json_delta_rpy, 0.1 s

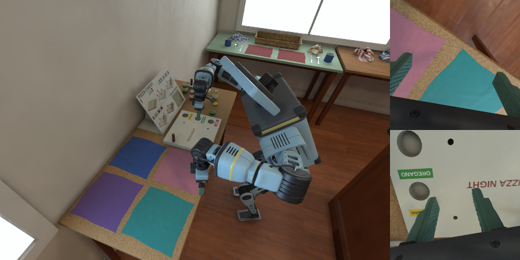R 461 -153 933, -1 0 -100, 19 98 0, 46. L 484 353 973, 0 0 -100, 0 100 0, 110. Base. Camera 546 836 1749, -5 -72 -69, -100 4 3

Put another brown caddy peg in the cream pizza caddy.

{"right": {"position": {"x": 0.0, "y": -21.9, "z": -0.3}, "rotation": {"roll": -0.1, "pitch": 0.2, "yaw": -1.1}}}
